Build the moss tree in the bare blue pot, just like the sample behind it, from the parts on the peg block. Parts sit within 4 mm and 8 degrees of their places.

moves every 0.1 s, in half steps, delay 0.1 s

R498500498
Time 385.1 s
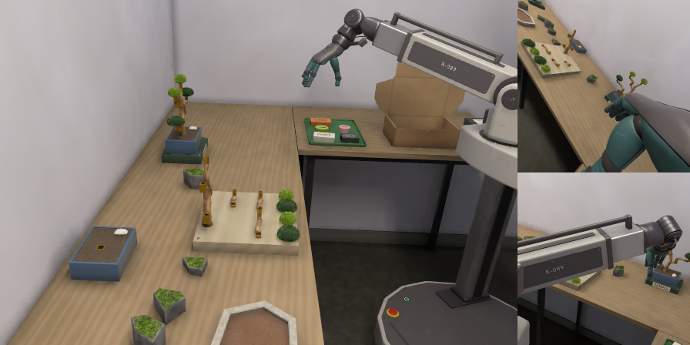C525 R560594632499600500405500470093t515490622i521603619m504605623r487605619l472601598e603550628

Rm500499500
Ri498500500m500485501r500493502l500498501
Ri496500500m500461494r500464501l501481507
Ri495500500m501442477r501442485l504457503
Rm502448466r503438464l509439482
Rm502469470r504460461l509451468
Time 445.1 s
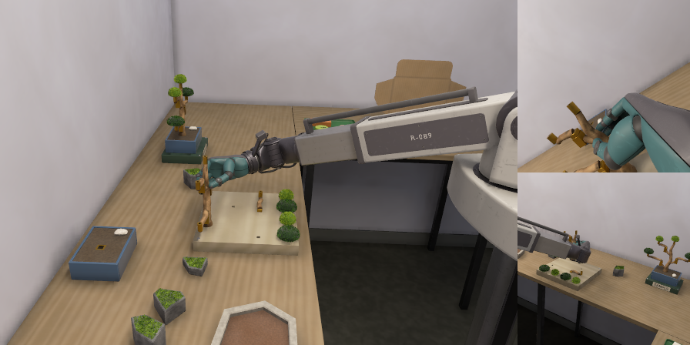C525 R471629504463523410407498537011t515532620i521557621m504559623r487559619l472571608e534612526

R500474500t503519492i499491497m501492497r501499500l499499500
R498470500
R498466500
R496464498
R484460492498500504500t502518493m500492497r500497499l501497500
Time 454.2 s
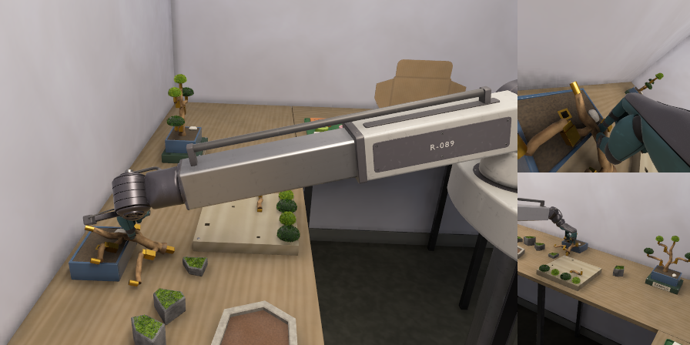C525 R430646473501598520465481592000t515545617i517554620m507532570r493529564l483531557e467597441

R496482502t503515492i503483493m500500501r499500499l500500501
R498476502t504516492i504482493l500500502
R502482502t500494504i498512502m500504517r499502514l499501514
Rt500497505i499508502
R500500500t500498504i499504501
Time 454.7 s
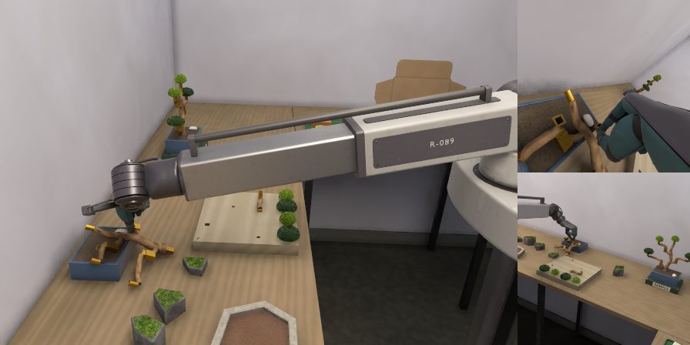C525 R429642473501598520464481592000t516542621i516560622m507534580r492530575l482531567e467594441

R500500500t499502501i499503500
Ri500499500
Rt499494499i500501500m500501503
Rt499490499i500503500r500500499
Rt499487500i499507501
Rt500490500i499507501m500500501
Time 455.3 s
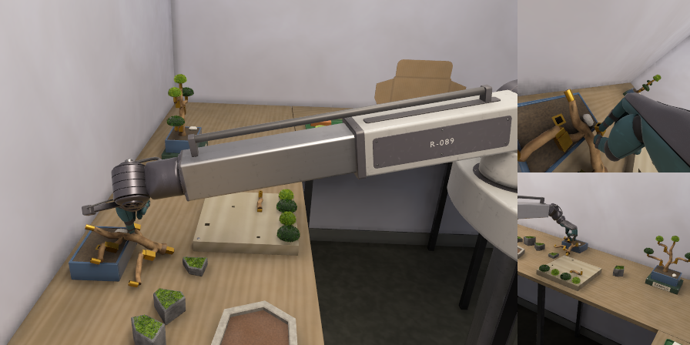C525 R429642473501598520465481592000t515536622i516562622m507536585r491531579l482532570e467594441

Rt500494500
hold
hold
hold
R498504502498498500500
R494512502498496498500
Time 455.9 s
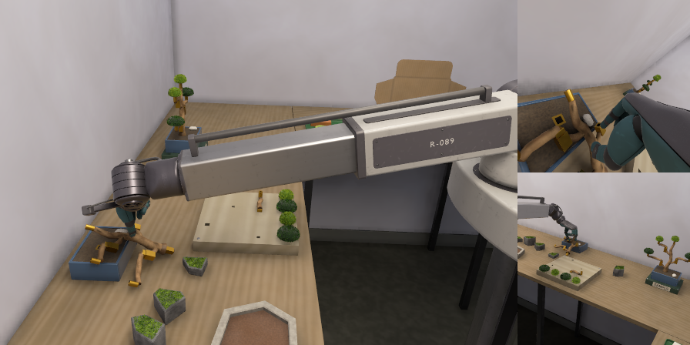C525 R429642473501598520464481592011t515526622i515569623m507536586r491531578l482532570e467594441

R492520500496494498500
R492524500496492498500
R494522502496492498500
R496522504496494498500
R498518504496496498500
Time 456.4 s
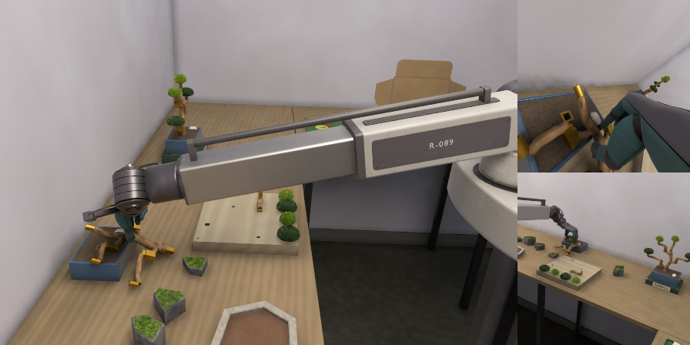C525 R428647473502599517458485590011t515526622i515569623m507536586r491531578l482532570e466598443

hold
hold
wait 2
Rt500502500i500497500
Rt500505500i501494499
Rt500505500i501494499
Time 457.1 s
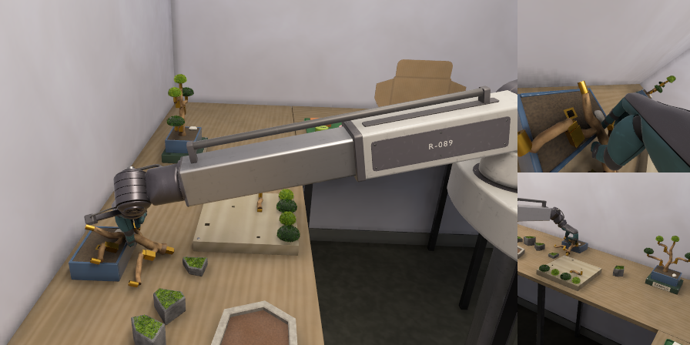C525 R428649473502599516457487589010t515527622i515567623m507536586r491531578l482532570e466598444

Rt500505500
Rt500504500i500501500
Rt500504500
Rt500499500
Ri500501501
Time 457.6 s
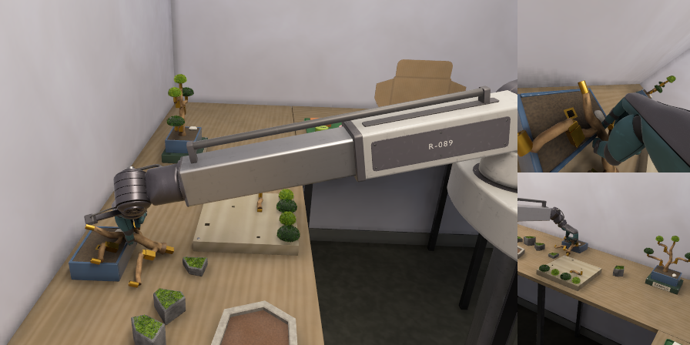C525 R428649473502599516457487589002t515533622i516565622m507536586r491531578l482532570e466598444

Ri500503501
Rt501509497i500498499m500500499r500500498l500501500
Rt502519494i502487497m500498496r500499496l501500497
Rt500502500i500499500m500500501r500500499l500500501
Rt500501500i500498500m500500501l500500501
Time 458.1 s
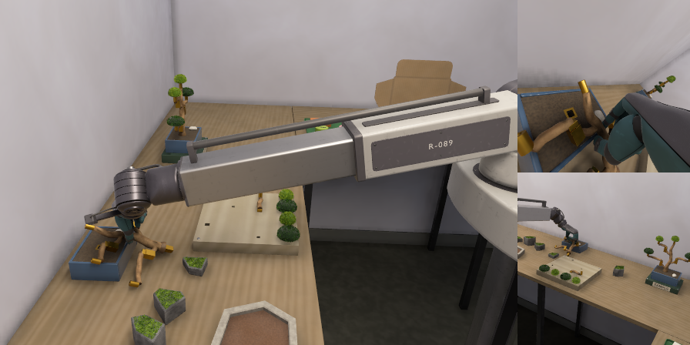C525 R428649473502599516457487589000t516536621i516565623m507535584r491531576l482532568e466598444

Rt500509496i501488497m500500498r500500497l501500499
Rt502518492i503479494m500498496r500499496l501499496
Rt502519491m500498496r500499496l502499496
Rt502519492m500498496r500499496l502499496
Rm500499496r500499496l502500496
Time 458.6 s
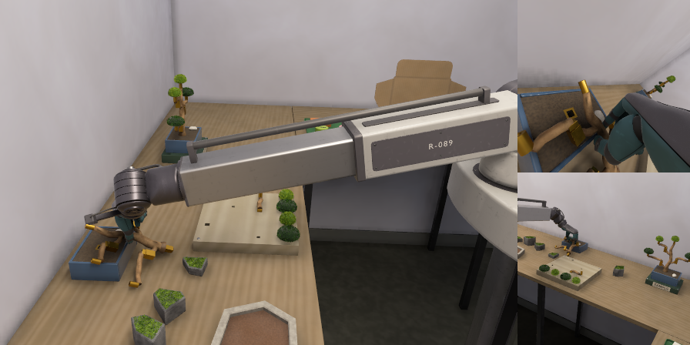C525 R428649473502599516457487589000t515537621i516563622m507534582r492530574l483531565e466598444

Ri503481494m500499496r500499496l501499496
Rm500499496r500499496l501499496
Rm500499496r500499496l500500497
Rm500499496r500499496
R500496502m500499496r500499496l500501499
R500492502m500499496r500500496l500501498
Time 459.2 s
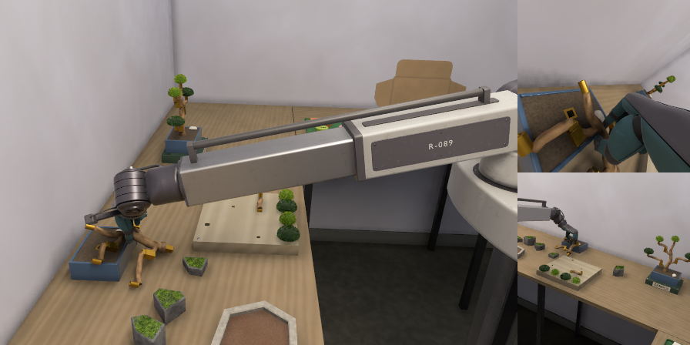C525 R428649473502599516457487589000t515536621i516563622m507532575r492528568l484530559e466598444

R500486500
R500482500
R500478500m500501498r500500497
R500474502
R500482502
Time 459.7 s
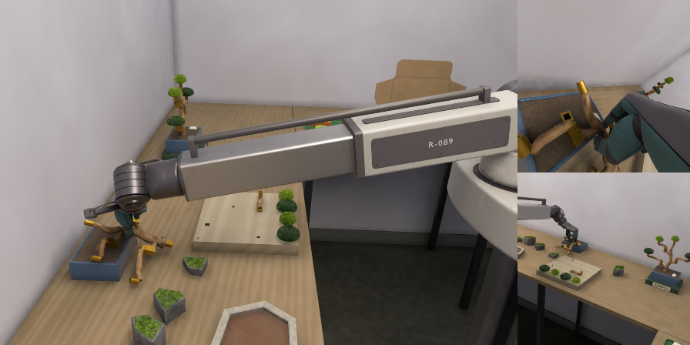C525 R428645473502599516457487589000t515536621i516563622m507532571r492528565l483531556e466594444

hold
hold
R496482498496498508500
R494466498494498516500
R490460496492498526500
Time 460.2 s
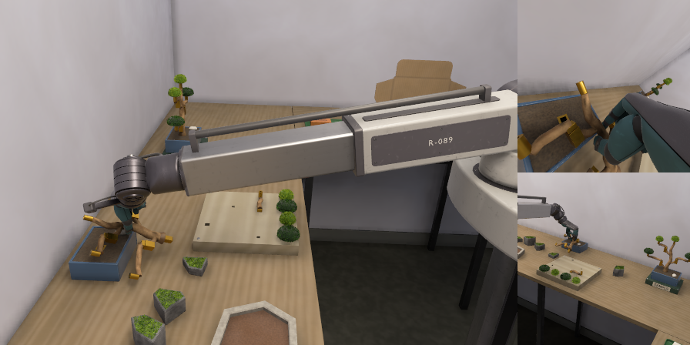C525 R427640473498599514457486589000t515536621i516563622m507533570r492528564l483531556e468590445

R484460492491498532500
R476454488491498536500
R468448485491500538500
R458438479493500538500
R452436477493500536500
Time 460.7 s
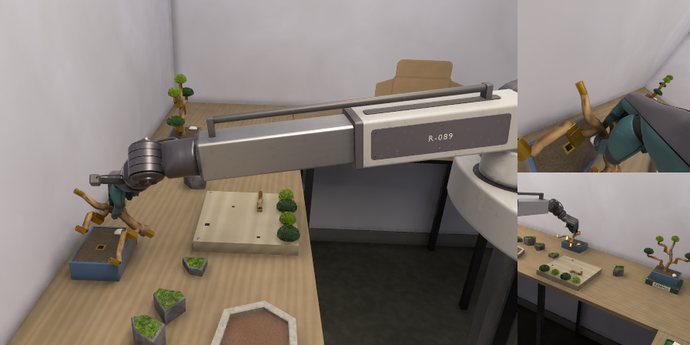C525 R421629470471595507461481590000t515536621i516563622m507533570r492528564l483531556e474585445

R458452481491498536500
R470472485491498538500
R480490490491498538500
R488502492491498536500
R492510496493496528500
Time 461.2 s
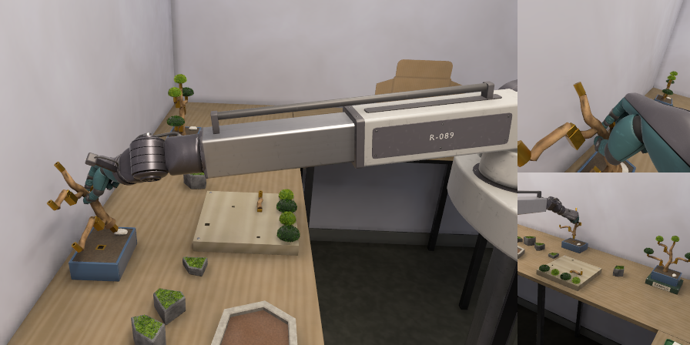C525 R410618464437578498468476592000t514536621i516563622m507533570r492528564l483531556e478586443

R496514498494498520500
R498510500496500512500
Rt505519492i503482495
hold
hold
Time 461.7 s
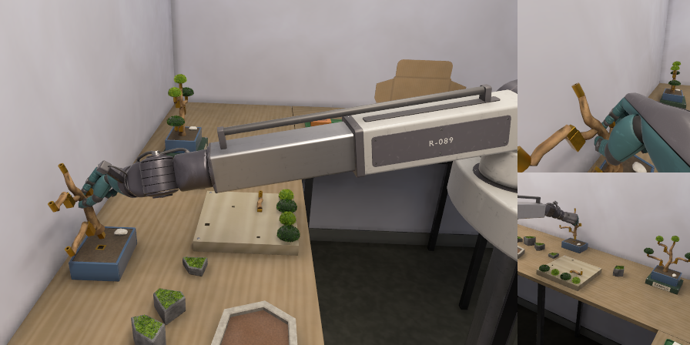C525 R408620463428569495470476592000t514536621i516563622m507533570r492528564l483531556e480591444

hold
hold
R500498502
hold
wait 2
R500506502496502502500
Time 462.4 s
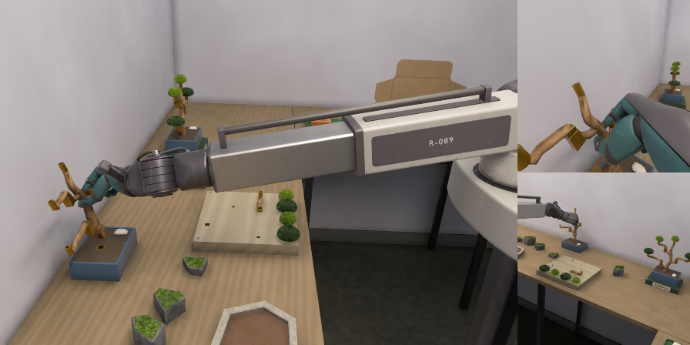C525 R408620463428569495470476592000t515536621i517563622m507533570r492528564l483531556e480591444

R500514502494506502500
R500516500492506502500
R500514500492506504500
R502510500
hold
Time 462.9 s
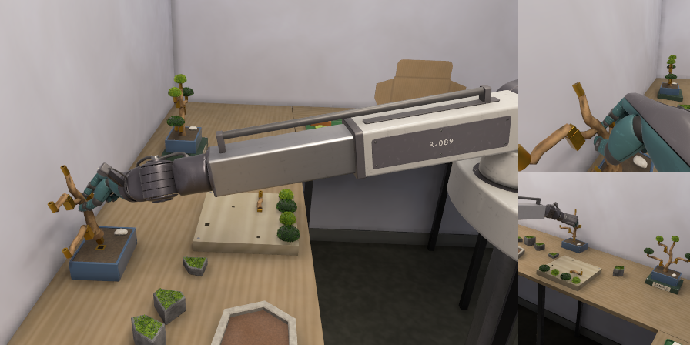C525 R408623463426567494475480595000t515536621i517563622m507533570r492528564l483531556e479594443

hold
hold
R498500502
R498504502
R500506500t505519491
R500506500
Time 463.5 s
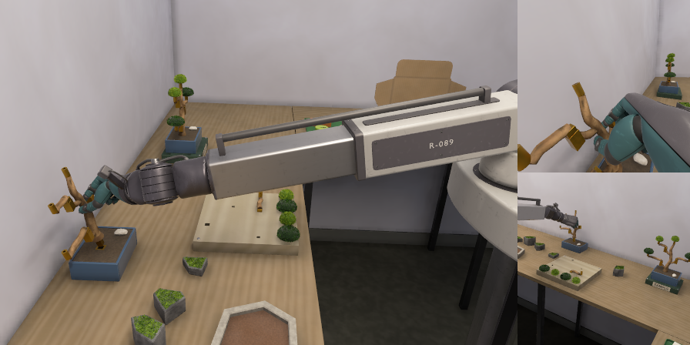C525 R409624463426567494475480595000t515536621i517563622m507533570r492528564l483531556e479594443

R498504500
R498504500
R498504498
R496504496
R498504500498500502500
